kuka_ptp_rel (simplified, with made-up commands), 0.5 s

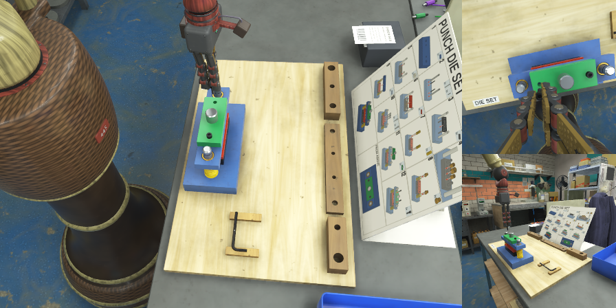R joints -17 1 46 103 0 29 -163, 454 134 1081, 0 0 -100, 1 -100 0, 9. Torso joints 421. Base. Camera 713 -472 1774, -19 51 -84, 96 28 -5

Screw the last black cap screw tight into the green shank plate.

PTP_REL {A1 0.10, A2 2.09, A3 1.28, A4 -0.99, A5 -0.01, A6 -2.36, A7 -0.09}
GRIP(6.5)
